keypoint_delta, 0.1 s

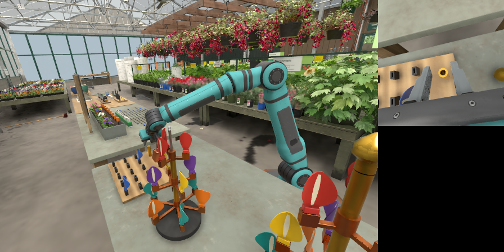R -249 407 865, -37 75 54, 82 0 57, 34. Base. Camera 509, -2 35 94, 100 5 0

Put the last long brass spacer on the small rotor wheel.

R501518500 B500500500
